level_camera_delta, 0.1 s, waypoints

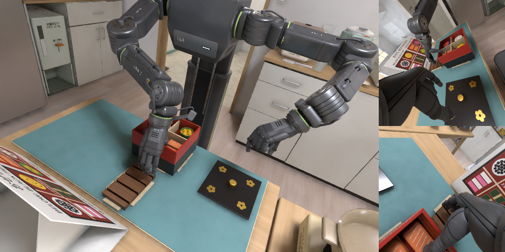R -12 477 470, 9 96 27, -28 28 -92, 81, tips 13 -9 102, 18 89 104, 4 89 105, -10 90 102, -24 87 86. L 267 385 459, 0 100 0, 100 0 2, 34, tips 12 -7 105, 12 -72 105, 5 -36 63, -9 -34 55, -18 -33 50. Base. Camera 1281, 10 59 80, 99 -17 0

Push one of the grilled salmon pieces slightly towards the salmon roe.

R496491501501515500500t497502501i500499500m500500500r500499500l500500500 L500500500500501500500t500500500i500500500m500500500r500500500l500500500 B500500500
